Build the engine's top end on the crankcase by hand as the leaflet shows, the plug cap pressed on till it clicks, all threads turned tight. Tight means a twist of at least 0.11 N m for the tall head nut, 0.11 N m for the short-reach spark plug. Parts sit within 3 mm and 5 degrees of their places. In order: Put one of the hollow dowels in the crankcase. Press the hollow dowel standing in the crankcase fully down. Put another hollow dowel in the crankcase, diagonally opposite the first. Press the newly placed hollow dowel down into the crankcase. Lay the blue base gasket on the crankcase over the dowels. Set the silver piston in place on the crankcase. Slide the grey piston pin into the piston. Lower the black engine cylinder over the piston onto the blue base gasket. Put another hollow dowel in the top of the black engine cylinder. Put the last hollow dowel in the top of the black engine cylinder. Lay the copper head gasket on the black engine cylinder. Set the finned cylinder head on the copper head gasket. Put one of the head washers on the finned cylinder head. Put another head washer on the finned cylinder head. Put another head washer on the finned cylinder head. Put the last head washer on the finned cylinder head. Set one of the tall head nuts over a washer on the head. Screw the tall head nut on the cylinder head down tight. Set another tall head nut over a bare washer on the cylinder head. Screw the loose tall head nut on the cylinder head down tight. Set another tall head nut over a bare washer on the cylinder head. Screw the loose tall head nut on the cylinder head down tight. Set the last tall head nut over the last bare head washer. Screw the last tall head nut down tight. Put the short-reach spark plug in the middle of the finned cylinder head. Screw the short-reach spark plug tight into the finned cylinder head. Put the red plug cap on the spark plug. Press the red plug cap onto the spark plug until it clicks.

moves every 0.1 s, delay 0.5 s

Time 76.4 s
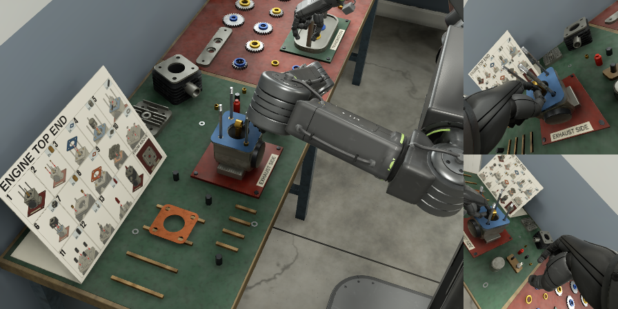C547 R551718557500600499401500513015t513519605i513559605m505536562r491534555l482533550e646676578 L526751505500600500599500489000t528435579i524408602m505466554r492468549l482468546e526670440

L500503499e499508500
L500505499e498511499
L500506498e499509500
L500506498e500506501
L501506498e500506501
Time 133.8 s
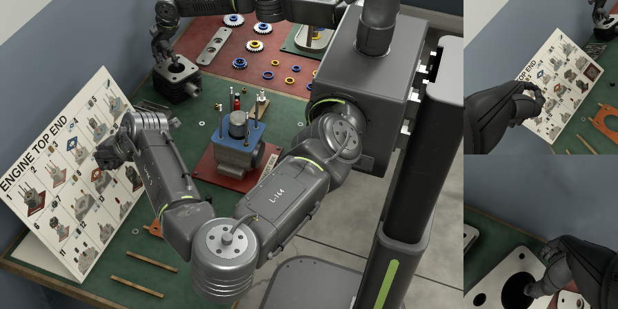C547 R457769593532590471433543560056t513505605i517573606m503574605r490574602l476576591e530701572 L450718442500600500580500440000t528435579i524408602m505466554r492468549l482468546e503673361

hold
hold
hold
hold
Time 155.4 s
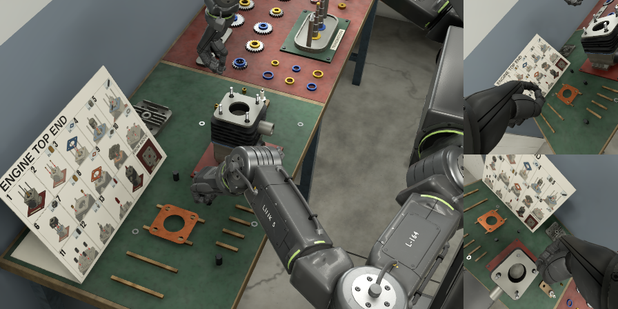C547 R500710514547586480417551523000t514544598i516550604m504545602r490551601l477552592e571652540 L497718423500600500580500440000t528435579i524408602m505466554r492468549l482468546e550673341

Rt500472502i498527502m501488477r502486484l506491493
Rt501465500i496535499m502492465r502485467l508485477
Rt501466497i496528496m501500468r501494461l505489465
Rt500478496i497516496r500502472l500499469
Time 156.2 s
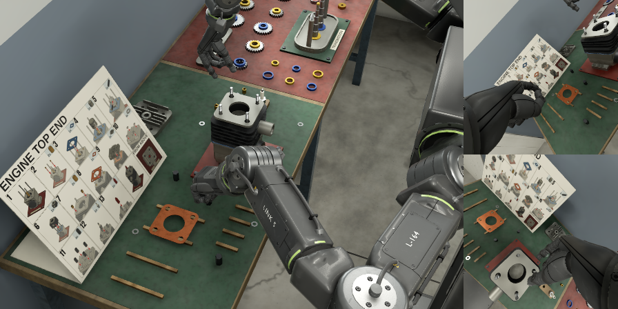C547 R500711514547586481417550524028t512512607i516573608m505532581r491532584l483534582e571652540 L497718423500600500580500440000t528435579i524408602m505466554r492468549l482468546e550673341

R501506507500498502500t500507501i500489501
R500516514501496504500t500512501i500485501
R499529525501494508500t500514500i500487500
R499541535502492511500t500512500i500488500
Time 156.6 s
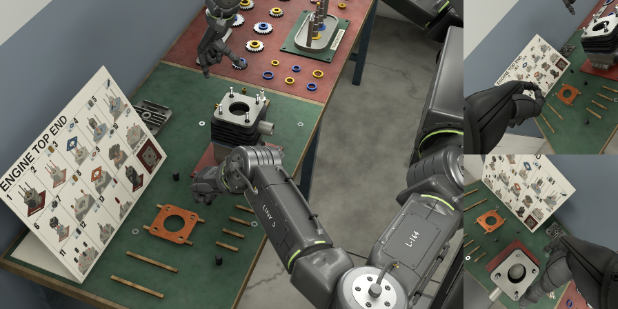C547 R500711514547586481417550524059t512490603i513588604m505536563r492534556l482532551e571652540 L497718423500600500580500440000t528435579i524408602m505466554r492468549l482468546e550673341

R498549541502490513500t500512500i500488500e511524527
R498552544503489514500t500513500i500490500e512526526
R498554545503489515500t500511500i500495500e512529525
R498554545503489515500t500501500i500496500e512534524
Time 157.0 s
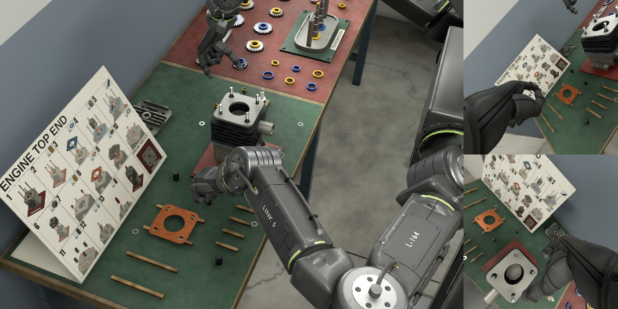C547 R499714517545588482415548522043t513499605i513575605m505536563r492534556l482533550e571653542 L497718422500600500580500440000t528435579i524408602m505466554r492468549l482468546e550673341

R498555545503489515500t501515497i502481495m500500498r500500498l500500498e510537521
R498555546503488515500t500502500i500499500m500500499r500501500l500500499e511541519
R498556546503488515500r500500501e510545516
R497556546503489515500m500500501r500500501l500500501e511550512
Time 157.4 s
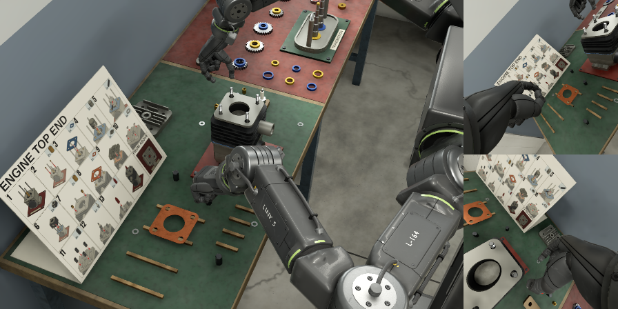C547 R498727528536593488408537514024t513513605i513562605m505536563r492534556l482533550e575660550 L497718423500600500580500440000t528435579i524408602m505466554r492468549l482468546e550673341

R497554545503490514500e510553507
R498552542503490514500e507554502
R499545533502493511500
R501537521502496507500
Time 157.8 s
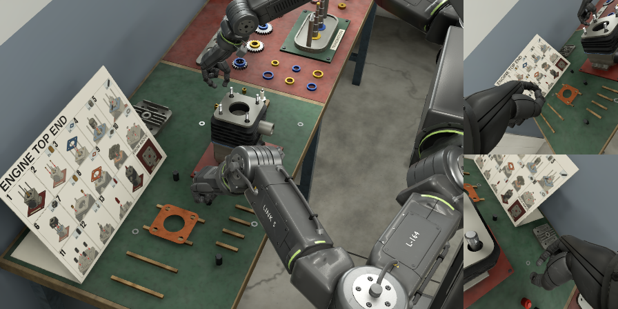C547 R495748545519598495402519501009t513523604i514553604m505536562r492534555l482533549e579671557 L497718423500600500580500440000t528435579i524408602m505466554r492468549l482468546e550673341

R501525511
hold
R501505500500500501500
hold
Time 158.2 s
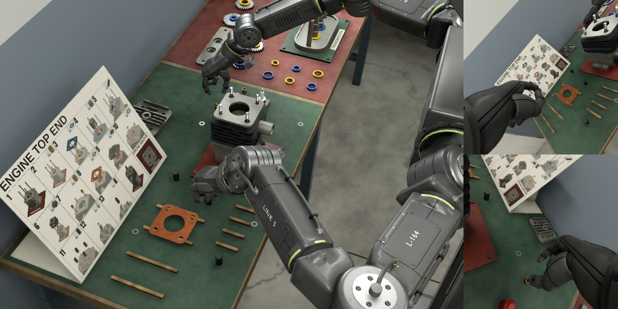C547 R493766559505600499401505489015t513520604i513559605m505536562r492534556l482533550e582688561 L497718423500600500580500440000t528435579i524408602m505466554r492468549l482468546e550673341

hold
R502499500
hold
hold
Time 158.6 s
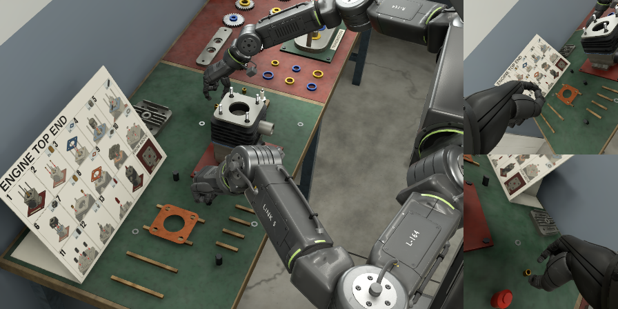C547 R493774563501600500401501487015t513520605i513559605m505536562r492534556l482533550e582697559 L497718423500600500580500440000t528435579i524408602m505466554r492468549l482468546e550673341

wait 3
R501508499
R500516499
R500522499
R501520500
R501514499
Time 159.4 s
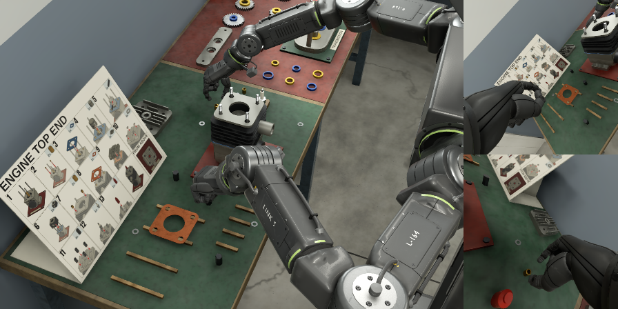C547 R493774563500600500401500487015t513520605i513559605m505536562r492534556l482533550e582697559 L497718423500600500580500440000t528435579i524408602m505466554r492468549l482468546e550673341

hold
hold
hold
hold
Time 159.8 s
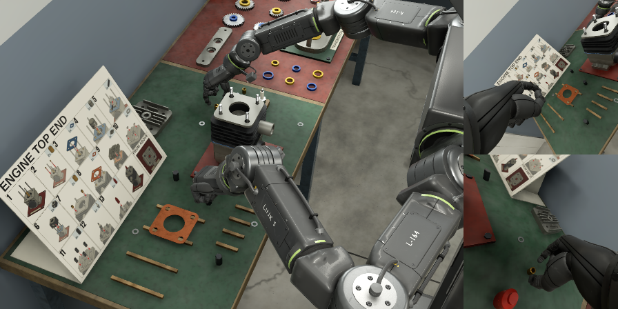C547 R493778563500600500401500487015t513520605i513559605m505536562r492534556l482533550e581701557 L497718423500600500580500440000t528435579i524408602m505466554r492468549l482468546e550673341

hold
hold
R501498500
R500498500
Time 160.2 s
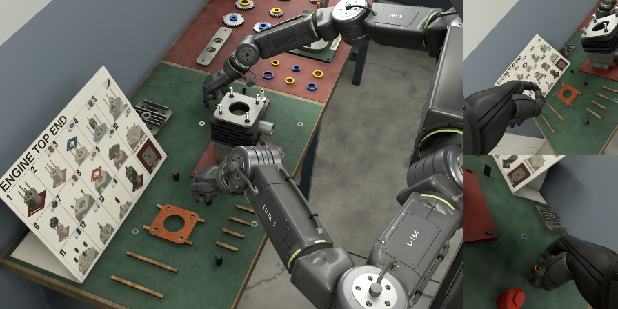C547 R493782563500600500401500487015t513520605i513559605m505536562r492534556l482533550e581704555 L497718423500600500580500440000t528435579i524408602m505466554r492468549l482468546e550673341

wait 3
R502499500t500504500i499497500
R503499500t500506500i499495500
Rt500506500i500495500
Rt500505500i501494500
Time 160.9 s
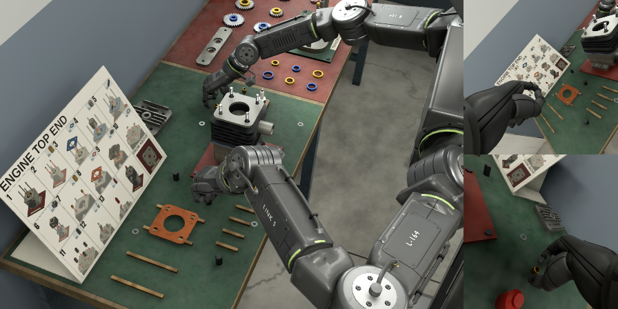C547 R493782563500600500401500487015t513520605i513559605m505536562r492534556l482533550e580704555 L497718423500600500580500440000t528435579i524408602m505466554r492468549l482468546e550673341

Rt500504500i501494500
Rt500504500i501494500
Rt500505500i500494500
Rt500502499i500497499
Rt501506498i501493498m500500499r500500498l501500499
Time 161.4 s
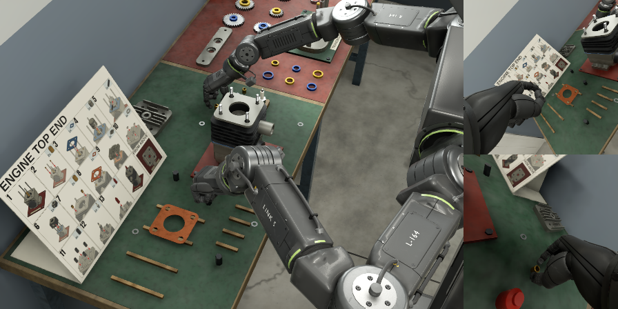C547 R493782563500600500401500487007t513525605i513554606m505536562r492534556l482533550e581704555 L497718423500600500580500440000t528435579i524408602m505466554r492468549l482468546e550673341

Rt501508497i501492497m500500497l501500498
Rt501509497i501492497r500500497
Rm500500497l500500498
Rt501508498m500500497r500500498l500500498
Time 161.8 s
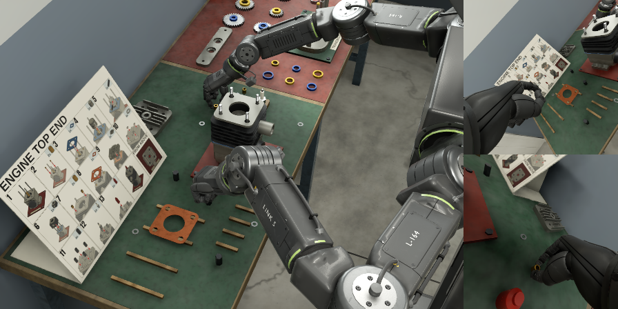C547 R493782563500600500401500487002t513528605i513550606m505536562r492534556l482533550e581704555 L497718423500600500580500440000t528435579i524408602m505466554r492468549l482468546e550673341

Rr500500498l500500498
hold
R502494499m500500497r500500498l500500498
R502484499
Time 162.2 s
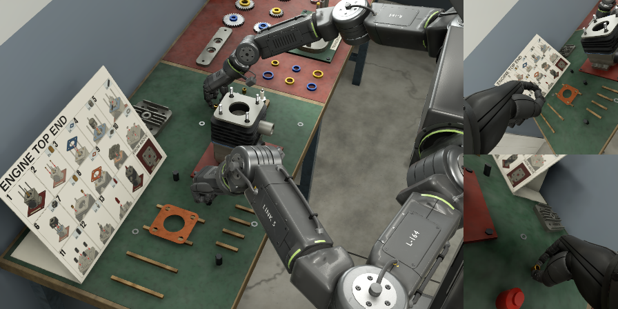C547 R493782563500600500401500487001t513529604i513549606m505537560r492534553l482533548e581704555 L497718423500600500580500440000t528435579i524408602m505466554r492468549l482468546e550673341

R502473496
R504462489m500501499r500501499l500501499
R508454480e506452518
R511446471500501500500e508443517
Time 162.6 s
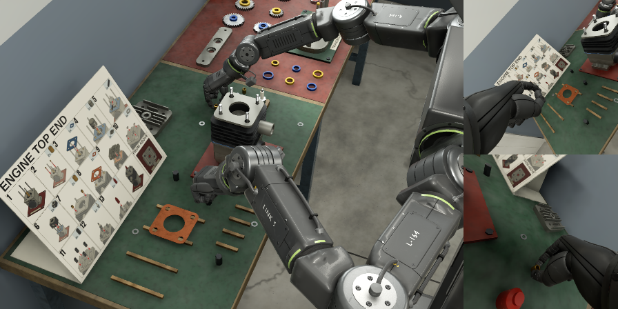C547 R493782563500600500401500487001t513529604i513548605m505537557r492534551l482533546e581704555 L497718423500600500580500440000t528435579i524408602m505466554r492468549l482468546e550673341

R514442466e511445516
R515439462500502500500r500501499e512449511
R515437461500502500500e513454508
R514436461500502500500e512456504
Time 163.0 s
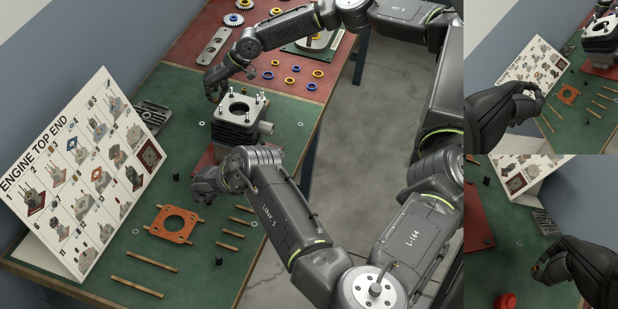C547 R493775561500600500401500487001t513529605i513548605m505537555r492534550l482533545e582698559 L497718423500600500580500440000t528435579i524408602m505466554r492468549l482468546e550673341

R514436461e509458500
R514437460499502499500
R515441456499502499500
R517450448499502499500
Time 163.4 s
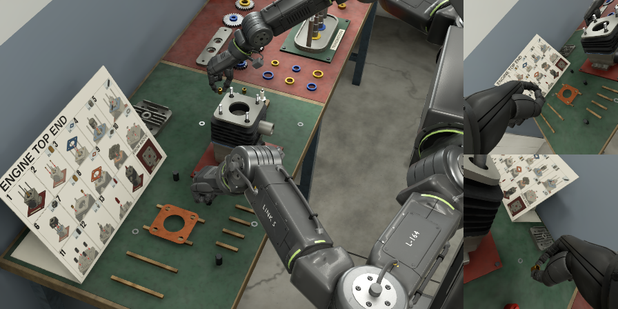C547 R497754550499600500401499488002t513529604i513548605m505538554r492535549l482534544e586680564 L497718423500600500580500440000t528435579i524408602m505466554r492468549l482468546e550673341

R519462441500502500500
R521475435500502500500e490475483
R522485432500502500500
R522491432
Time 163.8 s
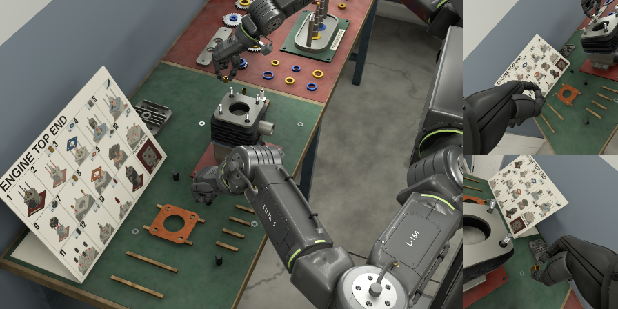C547 R501734537499600500400499490002t513529605i513548605m505538554r492535548l482534544e590666565 L497718423500600500580500440000t528435579i524408602m505466554r492468549l482468546e550673341

R520498441
R515507459499501500500
R509512476
R505510490
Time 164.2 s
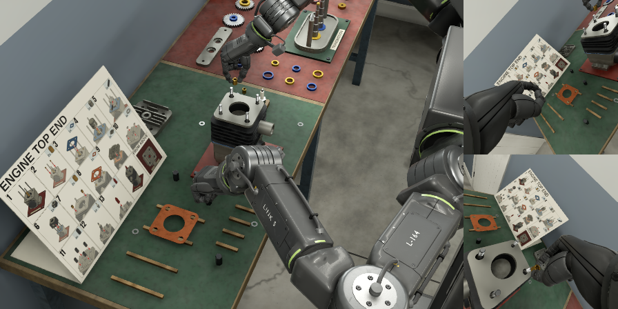C547 R507722518499600500400499493002t513529604i513548605m505538554r492535548l482534544e590656562 L497718423500600500580500440000t528435579i524408602m505466554r492468549l482468546e550673341

hold
hold
hold
hold
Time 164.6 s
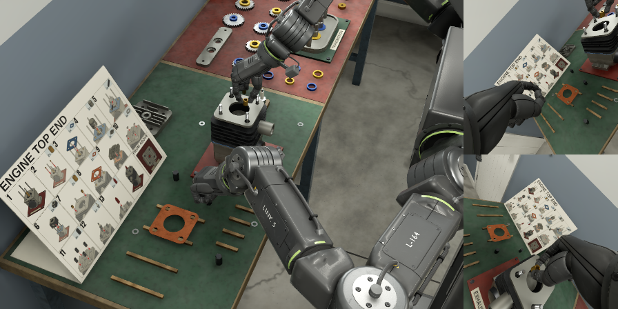C547 R513722500499600500400499494002t513529604i513548605m505538554r492535548l482534544e584652556 L497718422500600500580500440000t528435579i524408602m505466554r492468549l482468546e550673341

hold
hold
R501500502
hold
hold
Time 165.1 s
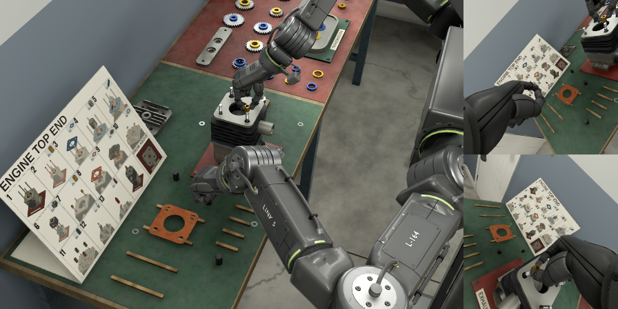C547 R513724498499600500400499495002t513529604i513548605m505538554r492535548l482534544e582653555 L497718423500600500580500440000t528435579i524408602m505466554r492468549l482468546e550673341

R502500501
hold
hold
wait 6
R502502501
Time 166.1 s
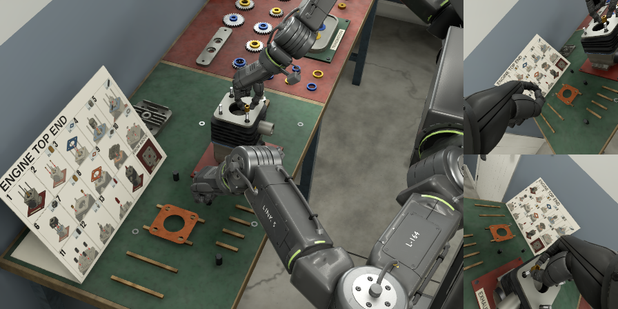C547 R513725499499600500400499495002t513529604i513548605m505538554r492535548l482534544e582654555 L497718423500600500580500440000t528435579i524408602m505466554r492468549l482468546e550673341

R502503501500500499500
R502505500
R502506500e496500496
R501506500e497500498
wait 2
R502500501
hold
